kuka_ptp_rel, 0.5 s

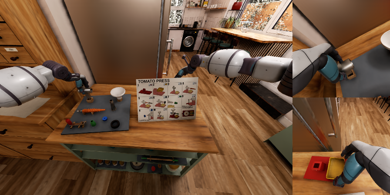R joints 121 52 -109 69 -74 47 -126, 908 -384 133, -7 59 -80, 83 -41 -37, 95, tips 21 0 153, 30 116 154, 6 116 155. L joints 104 52 -79 80 65 -56 29, 907 361 135, 0 0 -100, -100 8 0, 38, tips 21 -29 153, 29 -86 154, 6 -87 154. Torso joints 448. Base. Head -10 41. Camera 215 -14 592, 74 -13 -66, -17 -99 0

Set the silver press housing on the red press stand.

R: PTP_REL {A1 -0.04, A2 -0.02, A3 0.02, A4 -0.08, A5 0.06, A6 0.01, A7 -0.09}
L: PTP_REL {A1 2.24, A2 -4.62, A3 2.26, A4 -5.54, A5 11.36, A6 -5.59, A7 -9.08}
L: GRIP(23.0)
